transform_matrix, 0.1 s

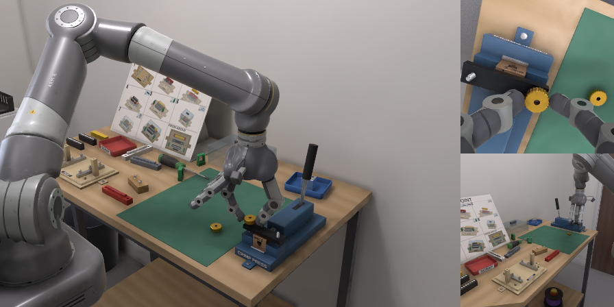R 480 -158 90, 0 0 -100, -33 94 0, 25, tips 0 -26 176, 30 125 157, 0 23 179, -30 124 157. Camera -176 -710 637, 66 62 -42, 68 -73 0
matrix: -0.944 -0.329 0.001 0.480 -0.329 0.944 -0.002 -0.158 -0.001 -0.003 -1.000 0.090; gripper: 0.025; thumb: 0.000 -0.026 0.176; index: 0.030 0.125 0.157; middle: 0.000 0.023 0.179; ring: -0.030 0.124 0.157

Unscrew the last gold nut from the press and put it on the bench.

matrix: -0.942 -0.335 0.000 0.479 -0.335 0.942 0.003 -0.157 -0.001 0.003 -1.000 0.090; gripper: 0.010; thumb: 0.000 -0.021 0.175; index: 0.030 0.122 0.159; middle: 0.000 0.016 0.176; ring: -0.030 0.120 0.160
